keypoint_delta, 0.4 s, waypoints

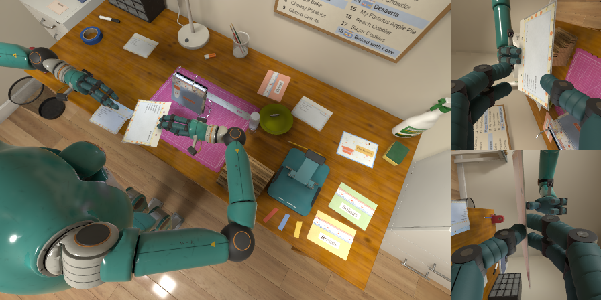R -209 632 322, -98 -1 21, 1 -100 1, 0, tips 0 -7 144, 12 6 146, -12 6 146. L -365 595 381, 83 28 -47, -29 96 7, 30, tips 0 24 145, 12 -23 147, -12 -23 146. Base. Camera 948, -1 94 35, 100 1 0

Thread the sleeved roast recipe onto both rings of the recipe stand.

R500500500500500500500500500t500509496i500493497m500492497 L505561498524450497500436503t500499500i500500500m500500500 B500500500
